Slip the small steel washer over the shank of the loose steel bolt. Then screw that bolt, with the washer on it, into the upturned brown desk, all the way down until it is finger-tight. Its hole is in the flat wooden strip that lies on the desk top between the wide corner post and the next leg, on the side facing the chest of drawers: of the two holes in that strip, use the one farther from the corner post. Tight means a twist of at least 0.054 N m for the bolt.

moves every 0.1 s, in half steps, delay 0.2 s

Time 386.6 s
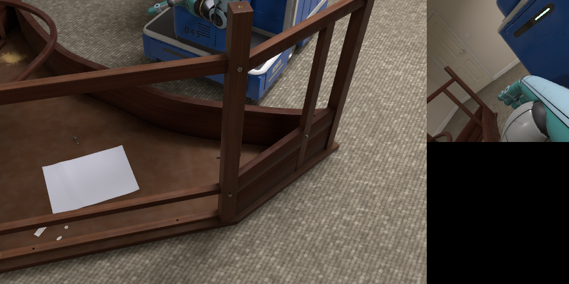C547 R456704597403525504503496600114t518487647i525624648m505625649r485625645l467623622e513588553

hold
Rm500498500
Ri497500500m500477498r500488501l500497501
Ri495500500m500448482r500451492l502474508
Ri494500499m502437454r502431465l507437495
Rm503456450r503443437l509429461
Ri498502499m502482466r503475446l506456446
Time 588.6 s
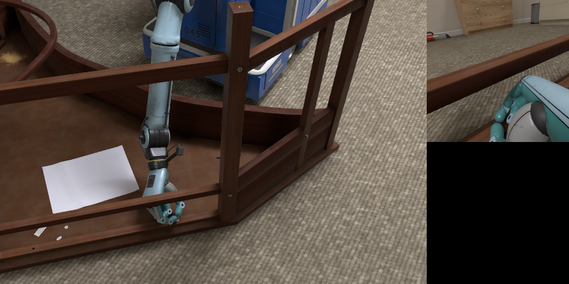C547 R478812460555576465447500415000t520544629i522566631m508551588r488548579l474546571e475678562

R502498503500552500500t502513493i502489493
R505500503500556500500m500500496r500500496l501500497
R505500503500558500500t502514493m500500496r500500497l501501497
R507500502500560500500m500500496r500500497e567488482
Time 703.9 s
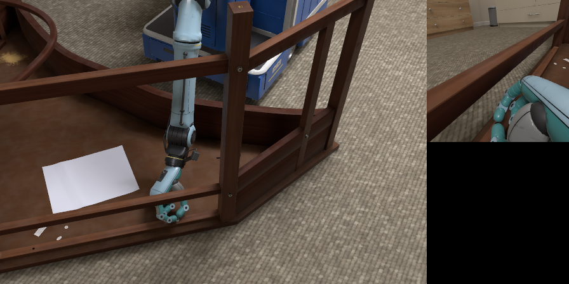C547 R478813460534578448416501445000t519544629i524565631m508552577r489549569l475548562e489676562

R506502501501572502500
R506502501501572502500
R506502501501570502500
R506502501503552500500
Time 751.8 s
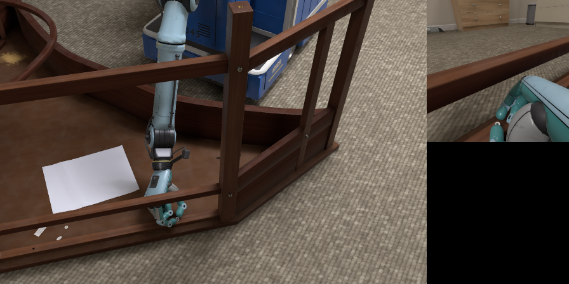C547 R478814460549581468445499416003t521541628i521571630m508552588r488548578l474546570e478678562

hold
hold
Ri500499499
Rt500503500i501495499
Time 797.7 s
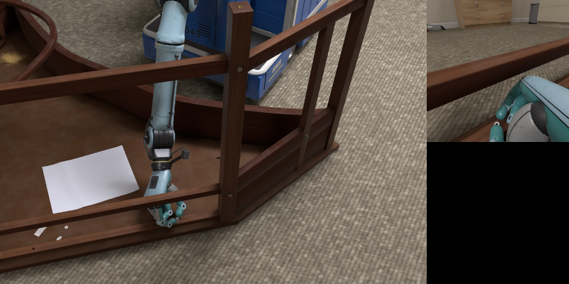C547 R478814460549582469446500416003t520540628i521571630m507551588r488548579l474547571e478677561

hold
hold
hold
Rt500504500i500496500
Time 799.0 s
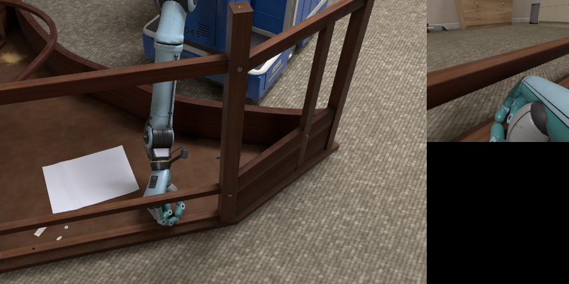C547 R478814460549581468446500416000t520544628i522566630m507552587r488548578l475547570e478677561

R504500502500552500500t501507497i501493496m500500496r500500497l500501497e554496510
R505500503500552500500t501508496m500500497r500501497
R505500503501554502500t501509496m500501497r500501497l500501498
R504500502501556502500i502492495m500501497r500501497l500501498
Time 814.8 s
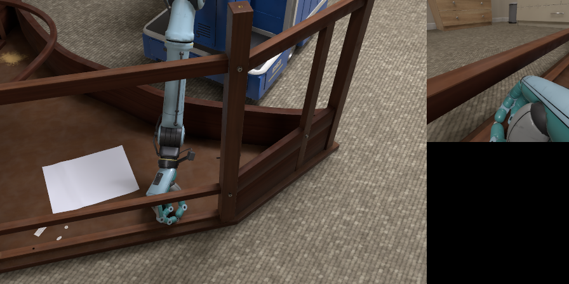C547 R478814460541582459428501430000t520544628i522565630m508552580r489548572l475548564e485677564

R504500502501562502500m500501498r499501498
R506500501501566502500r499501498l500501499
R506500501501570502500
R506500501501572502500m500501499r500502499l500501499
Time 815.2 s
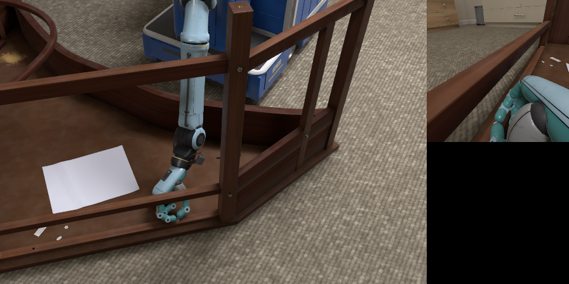C547 R478814460526581448410500456000t520544628i522565630m508552576r489549569l475549562e494675560

R506500501501570502500
R506500501503562500500
R504500499503540500500
hold
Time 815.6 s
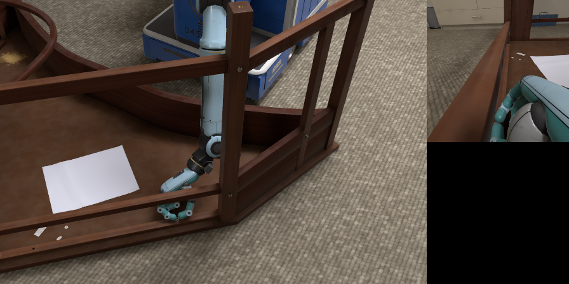C547 R478814460503581442400500495000t520543628i522565630m508554575r488551567l474550561e505676554

R500500500501506502500
hold
hold
Rt502512494i502490494
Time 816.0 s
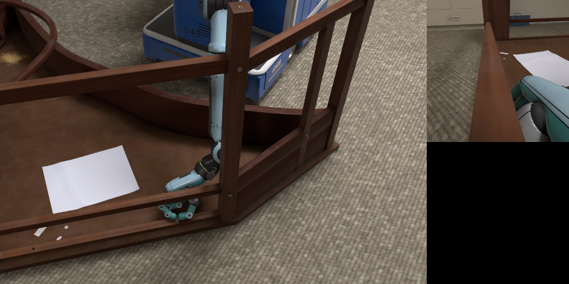C547 R478814461493582443401500513000t520543628i522565630m508554575r488551567l474550561e509679554

Rt501506497i501495497
Rt500499500i500501500
R499500498500494500500
R496500498500472500500t500499500
R493498498499448498500t500498500i500503500m500500501r500499501l500499501
R493498498499432498500t500496500i499505500m500499506r500499502l501498504e440466517
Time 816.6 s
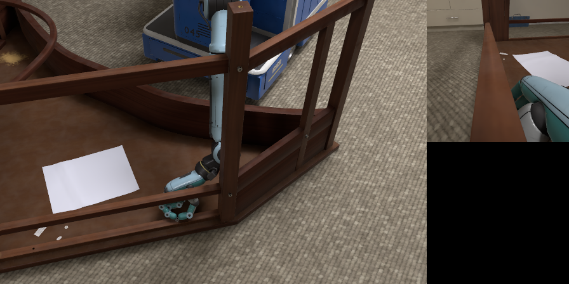C547 R478814461493582443401500512000t520543628i522566630m508554575r488551567l474550561e509680554

R496500501500430497500t500496500i499505500e435480531
R497502502502434499500t500498500m500499505r500499502l501499504
R496500501500438500500t500501500r500499502l500499504
R494500499499440498500m500500503r500497504l500499505
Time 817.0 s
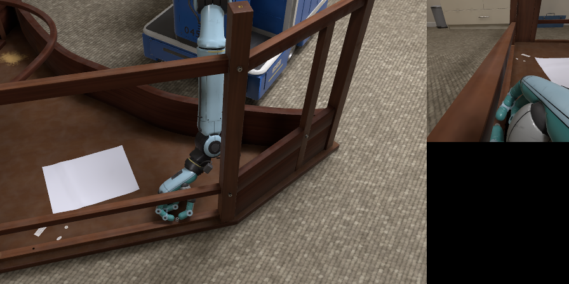C547 R478814460511582444402500480004t520539628i521570630m508553579r488550569l474548564e501675556

R496498498499442498500r500499507l500499504
R494500499499446498500t500501500m500500503e446520538
R494500499500448500500m500500503r500501504l501500502e447510514
R495500497499450498500e444498488
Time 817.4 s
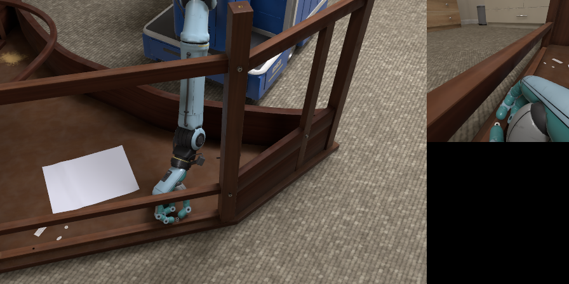C547 R478814460530582452415500447004t520540628i521572630m508552583r488547574l474547569e491676563

R498500497500450497500m499500503r500500501e443492474
R498500497500450497500
R497498500502462499500m500500502
hold
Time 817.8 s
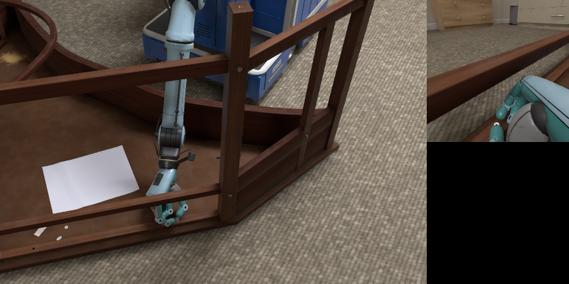C547 R478814460542582462434499425004t520540628i521572630m508552586r489548578l475547571e483677563

R500498503i500499499m500500501
hold
hold
hold
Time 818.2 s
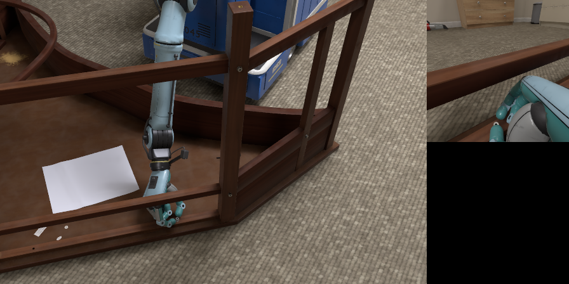C547 R478814460548582470447500415003t520540628i521572630m508552588r489548578l475547571e478677560

Rt500503500i500497500
Rt500505500i500495500
hold
R500500500500502500500t500504500i500495500
Rt500499500i500495500
Rt500498499i500495500
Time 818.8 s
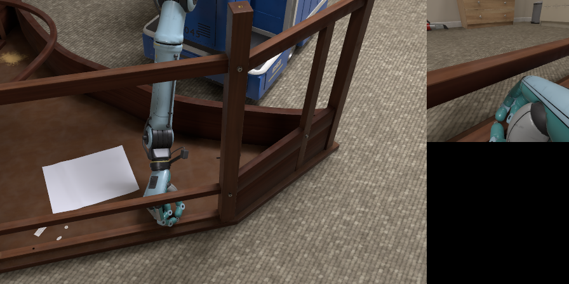C547 R478814460548582470448500415000t520544629i522568630m507552588r489548578l475547571e478677560

Rt501503498i501497498
R501500502500504500500t501509496i501494495m500500497r500500497l500500497
R501500502500520500500t502513494i502490493m500500496
R501500502500536500500t502513493i503488492r500500496l501500497
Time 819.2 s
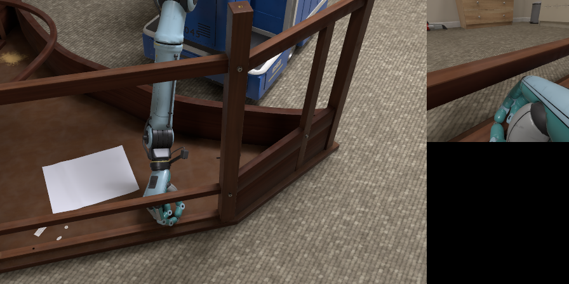C547 R478814460548582470447500415000t520543628i522565631m507552588r489548578l475547571e478677561

R504500502500548500500t502513493m500500496r500500497l501501497
R506498501500552500500m500500496r500500497l501501497e555496508
R506498501500552500500m500500496r500500497l501501497e555490492
R504498499498554501500i496488492m500500496r499501497l500501497
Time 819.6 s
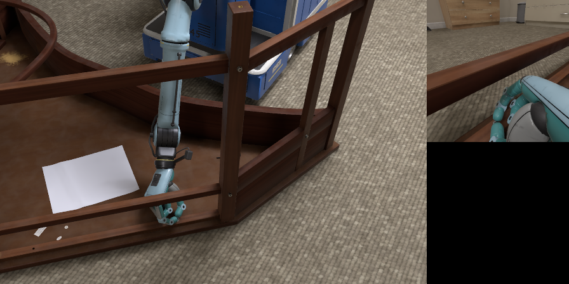C547 R478814461543582463434501425000t520545627i527565631m507552584r489548574l475547567e482677563

R504498499500558503500t504512495m500500496r499501497
R504500499501562502500m500500497r500501497l500500497
R504500502501566502500t505514493m500501497r500501497l500501498
R506500501501570502500
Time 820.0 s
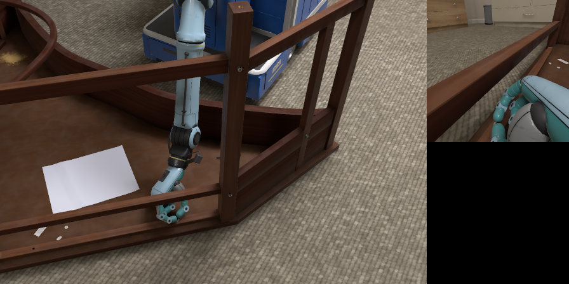C547 R478814460530582450414500449000t519544628i523566630m508552578r488549570l475548563e491675561

R506500501501572502500
R507500499501570502500i502489494m500501499r499502499l500501499
R507500499503560500500
R504500499503540500500
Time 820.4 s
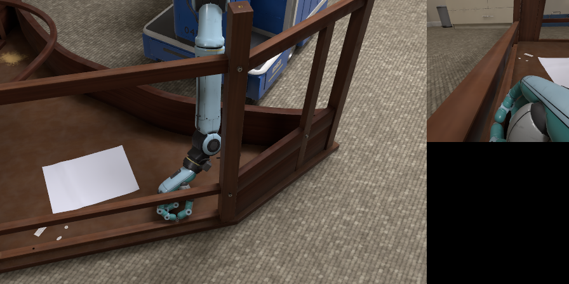C547 R478814460509582443401500486000t521543629i522565630m508553575r488549567l474549561e502675554

hold
hold
hold
hold
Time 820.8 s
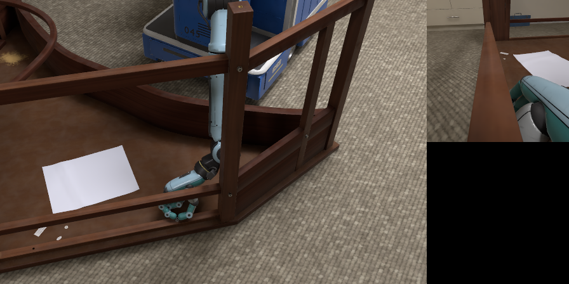C547 R478814461493582443401500513000t521543629i522565630m508554574r488551566l474550560e509679554

Rt501509495i501494497
R499502498500498500500t500502499i500499499
Rt500499500i500501500
R499500498500494500500
R496500498498474501500t500498500i500501500
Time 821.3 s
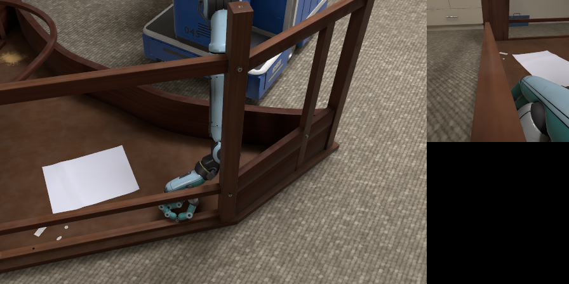C547 R478814461493582444401500513000t521543629i522565629m508554574r488551566l474550560e509679554

R495500497498450501500t500498500i500502500
R493500498500430500500t500496500i499505500m500499505r500498504l501498503e441470516
R494500499502428499500t500498499m500499507r500499505l500498503
R496498501500434497500t500500499m500500507r500499504
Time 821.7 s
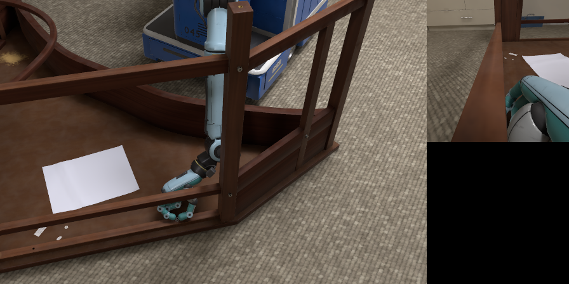C547 R478814460502582443400499496001t521541629i522567629m508554575r488551567l474550561e506677554

R496500501499440498500i500501500m500501505r500500502l501497504
R494498499499442498500m500501504r500500502l502497504
R493500498499442498500r500500502
R493498498499444498500m500500503r500500502l501500502e443518538
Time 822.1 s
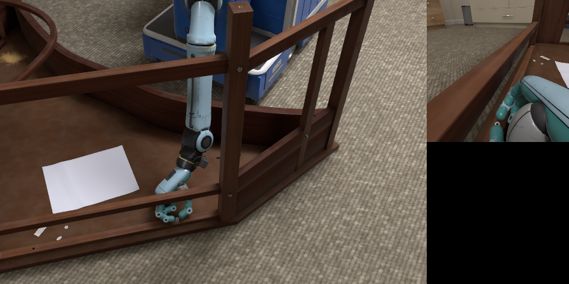C547 R478814460523582448409500459004t521540628i521571630m508553583r488549572l474546565e496674558

R493500498500446500500r500500502l500500502e444510517
R496500498500448500500r500500502e443498489
R496498495499448498500m500499502r500500502l500500502e442494475
R496500498500450497500r500500502
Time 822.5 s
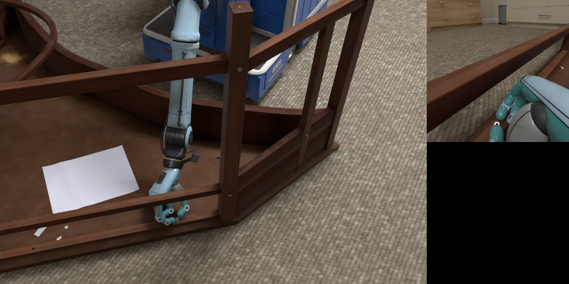C547 R478814460538583458427500432004t521540628i522571630m508553586r488549575l475545568e487677564

R497498500500464497500r500500502l500501501
Rr500499502l500501501
hold
Rr500499501
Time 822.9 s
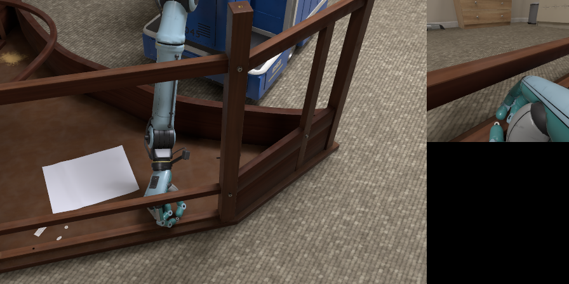C547 R478814460548582470446500416003t521540628i522571630m508552588r488549577l474546570e479677560

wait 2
Rt500503500i500497500
Rt500505500i500495500
hold
Rt500504500i501495500
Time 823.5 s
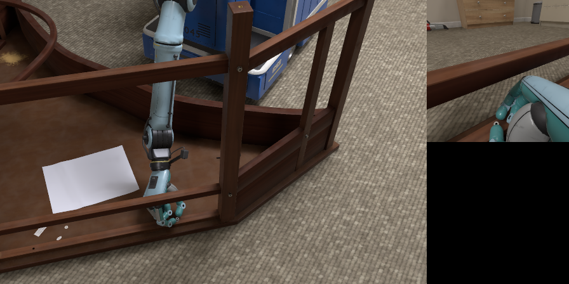C547 R478814460549582470447500415002t521541628i522571630m508552588r488548578l474546571e477676560

R500500500500502500500t500498500i501495500
Rt500500499i500499499
Rt501505497i501496497m500500499r500500499l501500499
R501500502500504500500t501510495i501492494m500500496r500500496l501501497
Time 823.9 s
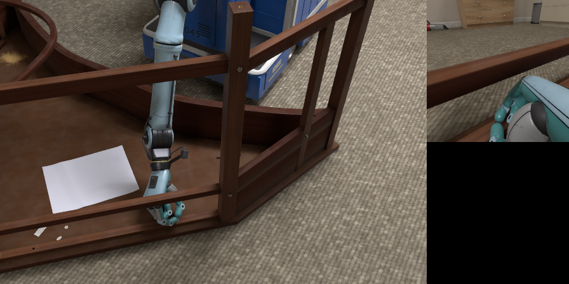C547 R478814460549582470447500415000t521544629i522566631m508552588r488548578l474546571e477676560

R501500502500520500500t501513494i502489493
R501500502500536500500m500500496r500500496l501501497
R502498503500548500500i503488493m500500496r500500497l501501497
R504500502500552500500t502513494m500500496r500500497e555494505
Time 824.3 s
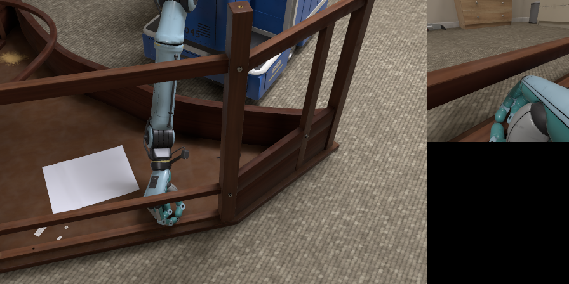C547 R478814460548582468444500417000t520544628i522566630m508552584r488548575l475547568e478676560

R504498502500552500500m500500496r500501497l500500497
R506500501501554502500
R504500499501558502500t503513493m500500497r500501497l500501497
R504500499501562502500m500500497r500501497
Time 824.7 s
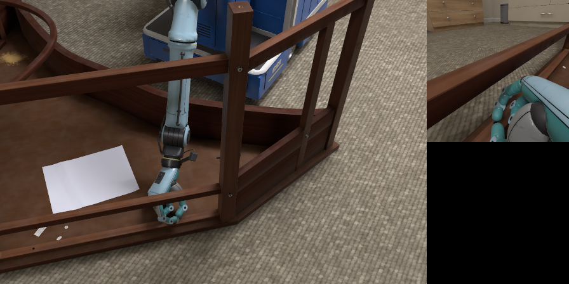C547 R478814460537582456423501436000t520544628i528565630m508552580r488548572l475548565e487675562

R504500499501566502500
R504500499500570503500t505513494i497488492m500501498r499501498l500501498
R506500498501572502500
R506500498501570502500t503513494i496490494m500501499r500502498
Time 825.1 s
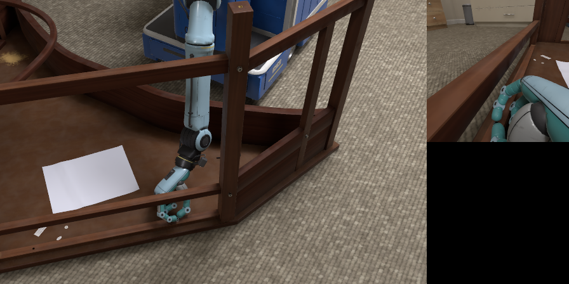C547 R478814460520582446406501466000t519544628i528565630m508552576r488550568l475549562e497673556

R503498498501560502500t502513494i497497499
R502498499501540502500i498496498
Rt504514494i500493496
hold
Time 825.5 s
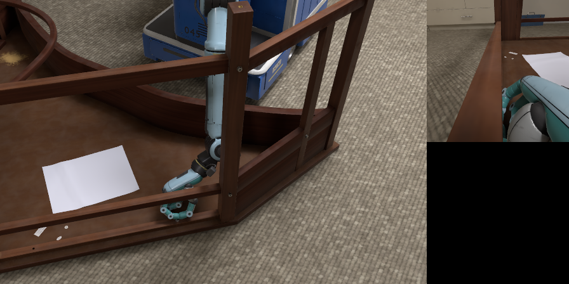C547 R478814461498582443400501504000t519546627i525558627m508553575r488551566l474550560e507677553

R494500499
Rt504514494i501492495
hold
Rt503511495i500495497m500500502r499499502l501499502
